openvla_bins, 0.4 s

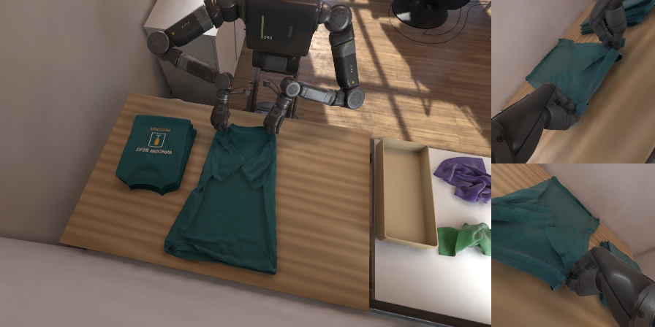R -98 -165 1184, 0 46 89, -20 87 -45, 0, tips 15 38 125, 22 51 126, 2 47 124, -13 46 121, -28 49 110. L 109 -161 1180, -2 46 89, 56 -73 39, 0, tips 16 -41 125, 22 -52 126, 4 -51 125, -13 -47 122, -28 -49 109. Base. Camera 1070, -1 -40 -92

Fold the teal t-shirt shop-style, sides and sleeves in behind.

130 127 128 128 128 128 0 128 128 128 128 128 128 128 128 128 128 128 128 128 128 128 130 127 128 128 128 128 0 128 128 128 128 128 128 128 128 128 128 128 128 128 128 128 77 176 127
